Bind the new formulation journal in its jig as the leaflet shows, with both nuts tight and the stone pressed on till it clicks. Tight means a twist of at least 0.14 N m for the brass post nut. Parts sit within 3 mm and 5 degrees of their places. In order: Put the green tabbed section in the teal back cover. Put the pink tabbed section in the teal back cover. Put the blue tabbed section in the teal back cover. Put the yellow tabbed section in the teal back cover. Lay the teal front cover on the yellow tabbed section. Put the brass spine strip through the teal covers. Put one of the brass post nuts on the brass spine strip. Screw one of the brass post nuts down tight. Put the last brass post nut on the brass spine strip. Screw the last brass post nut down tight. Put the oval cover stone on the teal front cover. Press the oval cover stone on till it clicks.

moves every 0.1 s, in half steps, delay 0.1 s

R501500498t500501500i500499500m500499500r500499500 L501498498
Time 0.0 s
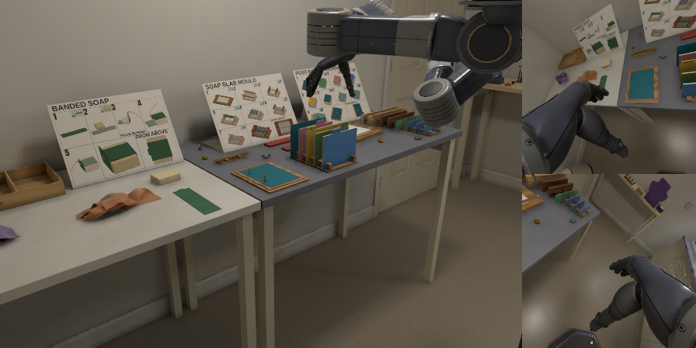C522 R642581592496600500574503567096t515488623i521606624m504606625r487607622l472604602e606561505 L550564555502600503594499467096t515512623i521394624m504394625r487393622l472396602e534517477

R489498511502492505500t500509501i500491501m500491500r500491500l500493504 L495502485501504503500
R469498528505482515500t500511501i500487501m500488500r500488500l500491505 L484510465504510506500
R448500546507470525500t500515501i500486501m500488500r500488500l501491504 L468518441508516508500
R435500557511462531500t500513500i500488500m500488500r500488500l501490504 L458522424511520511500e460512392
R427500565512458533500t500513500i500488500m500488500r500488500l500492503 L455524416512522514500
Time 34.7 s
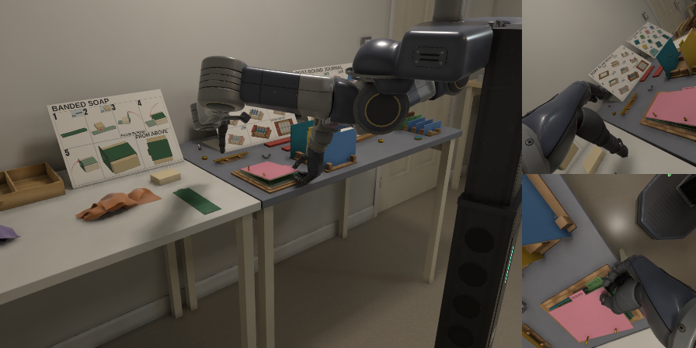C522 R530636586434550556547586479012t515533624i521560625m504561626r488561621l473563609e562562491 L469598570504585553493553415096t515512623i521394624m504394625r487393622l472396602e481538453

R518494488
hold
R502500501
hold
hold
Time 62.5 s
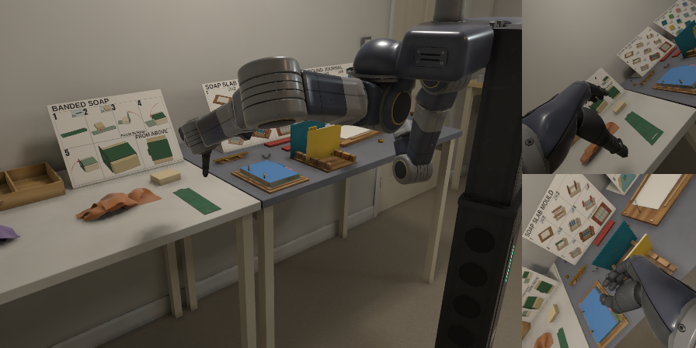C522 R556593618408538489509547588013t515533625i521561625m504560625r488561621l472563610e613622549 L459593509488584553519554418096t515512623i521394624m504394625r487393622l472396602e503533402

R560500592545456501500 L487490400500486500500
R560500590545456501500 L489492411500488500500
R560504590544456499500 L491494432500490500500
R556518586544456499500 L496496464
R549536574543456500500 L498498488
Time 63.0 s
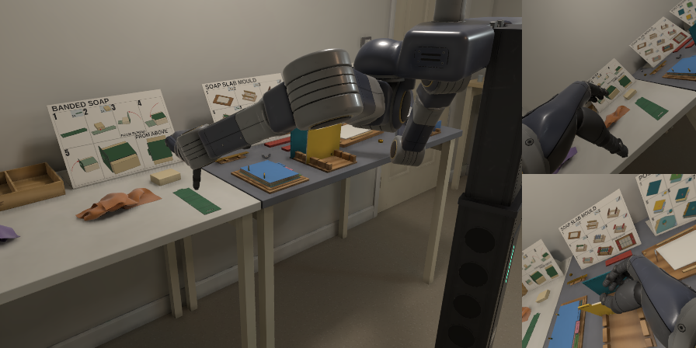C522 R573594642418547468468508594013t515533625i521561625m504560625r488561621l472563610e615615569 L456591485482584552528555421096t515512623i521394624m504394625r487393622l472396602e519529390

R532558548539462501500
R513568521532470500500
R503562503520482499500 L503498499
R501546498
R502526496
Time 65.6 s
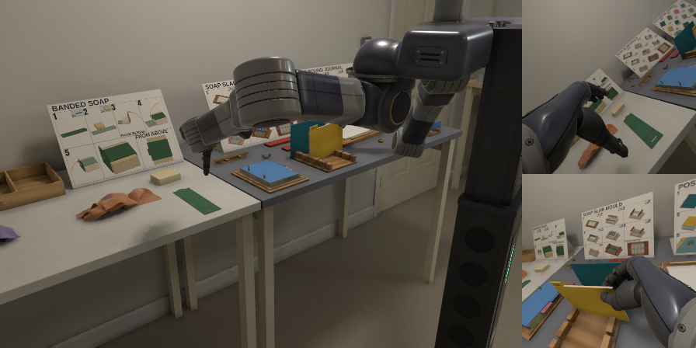C522 R576611650428557460442484580003t515536625i521555625m504553626r488553622l472553609e618610577 L461594517490584553515554417096t515512623i521394624m504394625r487393622l472396602e501533404

R519446506482512506500t503523491i499491496m500497498r500498499 L518508603500514500500
R504452491475518507500t503522491i499488495m500496498r500497498 L518508603500514500500
R485466472473520508500t502520491i499487494m500494497r500496498l500499500 L518508603500514500500
R473480461473522508500i500486494r500497499e490530455 L516508602500514500500
R466490456471522507500 L516506602499514502500
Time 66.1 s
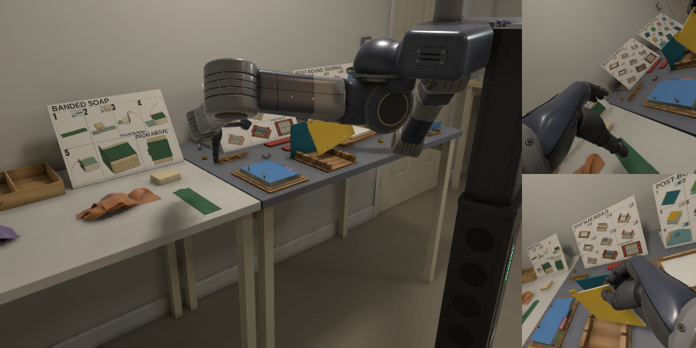C522 R576598648419544461456498590000t516541624i520557625m504554625r487551621l472553609e617610578 L466597547499585553503553415096t515512623i521394624m504394625r487393622l472396602e486536427

R465496453471520507500t501519492 L518506598501514503500
R464498455473520508500 L517506585502512501500
R464500455472520510500 L512504565500510500500
R465500453472520510500 L507500535
R465500453471520507500
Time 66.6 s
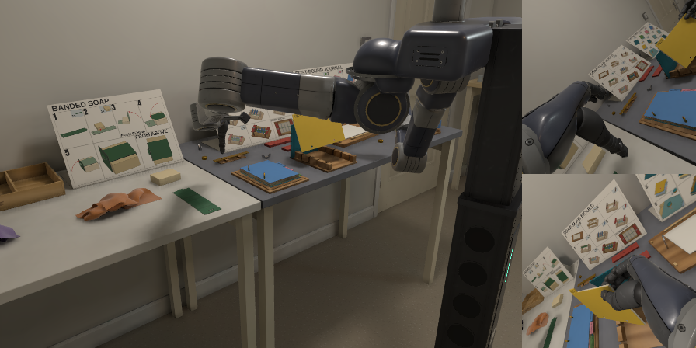C522 R566597636409528469474521594000t516541624i522556625m504554625r487551621l472552609e615618562 L470598570505585552493552415096t515512623i521394624m504394625r487393622l472396602e481538452

R465500453471520507500
R463500452472520510500
R463502454472520510500
R463502454471520507500
R464502455471522507500
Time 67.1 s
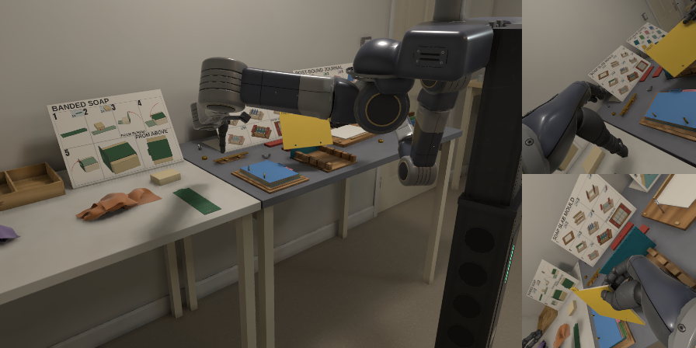C522 R555597624403514482490545589000t516540624i522556625m504554625r487551621l472552609e616623546 L470598570504585553493553415096t515512623i521394624m504394625r487393622l472396602e481539453

R464504455471522507500
R465508453473520508500
R465510453473520508500
R466514456470520509500
R466518458470522509500t500520491i498487495m500495498r501497499
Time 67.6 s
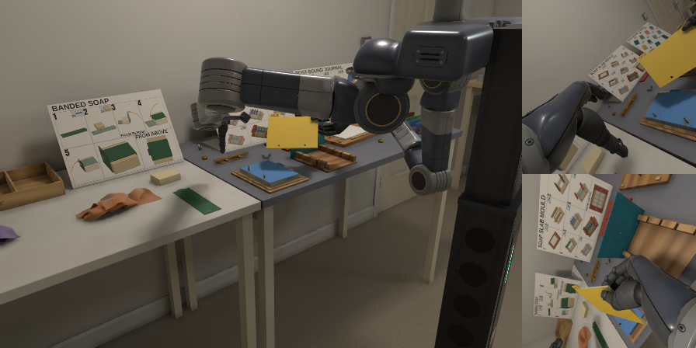C522 R544599613400505500503567574000t516540624i522556625m504554624r487551621l472552609e621624534 L470598570504585553493553415096t515512623i521394624m504394625r487393622l472396602e481539453

R467522458471522507500
R469526459471520507500
R471532460471520507500
R472534463473522508500
R474538463473522508500
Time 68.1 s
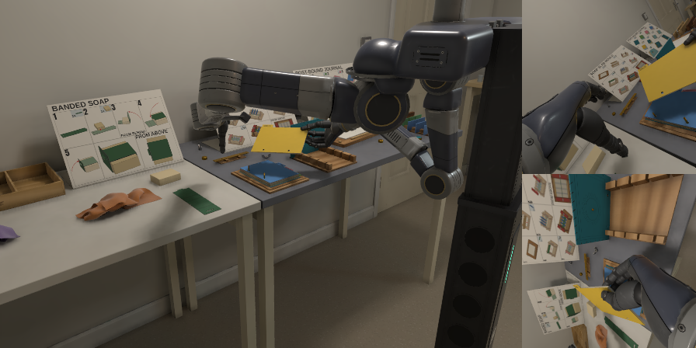C522 R535607602402500520511585552000t515540624i520556625m504553625r488551621l472552609e627623528 L469598570504585553493553415096t515512623i521394624m504394625r487393622l472396602e481539453

R477540467470520509500
R477540467470520509500
R476542469473520508500
R478542469481514505500
R481538473490508502500
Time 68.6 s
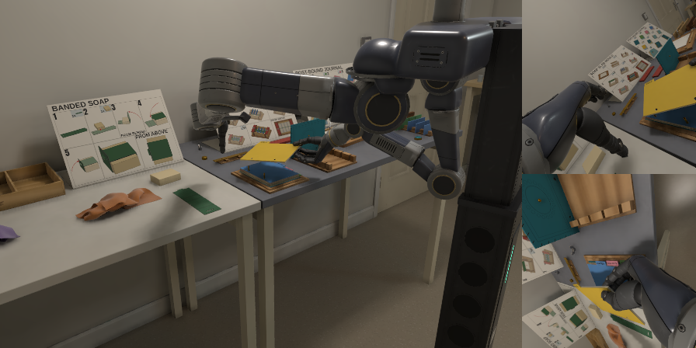C522 R528618594408500538511596527000t515540624i520555625m504553625r488551622l472552609e630623528 L469598570504585553493553415096t515512623i521394624m504394625r487393622l472396602e481539453

R490522483495504502500
R499506493497500501500
hold
hold
R502500501502502501500
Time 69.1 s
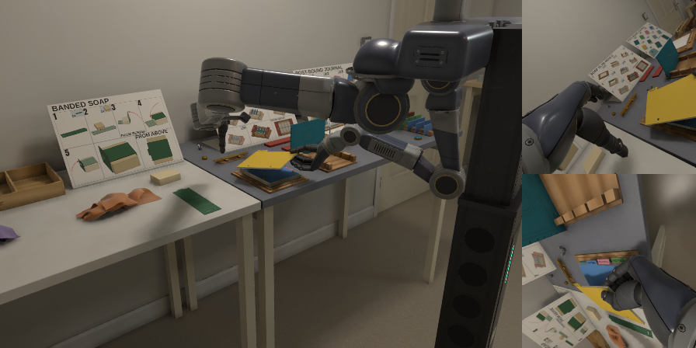C522 R526623591408501540511597523000t515540624i520555625m504553625r488551622l472552609e631623528 L469598570504585553493553415096t515512623i521394624m504394625r487393622l472396602e481539453

R503500499502504501500e495500491
R502500496502506501500t499521492m501496499e492500484
R506504500504506500500e490498476
R505506498504506500500e489496469
R501498498504506502500e480496466
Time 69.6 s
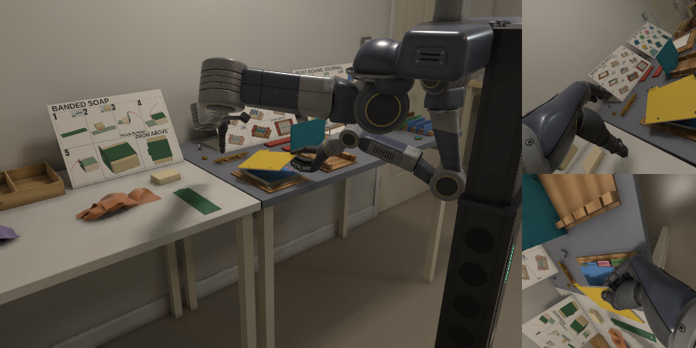C522 R526624591410501544513596525000t515539624i520555625m504554625r488551622l472552609e630623524 L469598570504585553493553415096t515512623i521394624m504394625r487393622l472396602e481539453

R499496497506510502500e473494456
R499500497507516503500e465486438
R500502496507518503500e459478427
R500502496508516501500e454470423
R502504496508516501500e447462418
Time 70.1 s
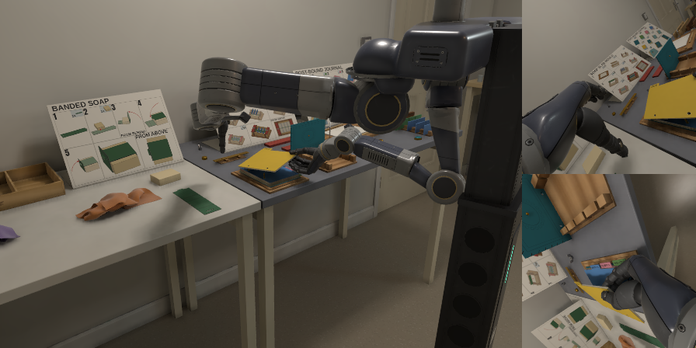C522 R526624591417497555515595529000t515539624i520555625m504554625r488551622l472552609e622619509 L469598570504585553493553415096t515512623i521394624m504394625r487393622l472396602e481539453

R501502498510518502500e439450417
R502504496510518502500e428436416
R502504496507516503500e424426423
R502502496
R503498499502502501500
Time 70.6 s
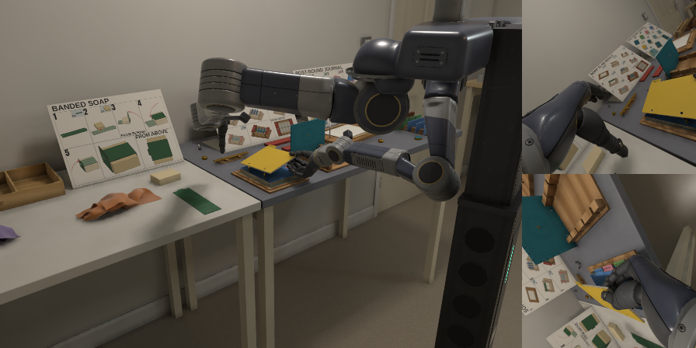C522 R525625591426491567519592533000t515539624i520555625m504554625r488551622l472552609e605604486 L469598570504585553493553415096t515512623i521394624m504394625r487393622l472396602e481539453

hold
hold
hold
hold
R502506496501498507500e497496497
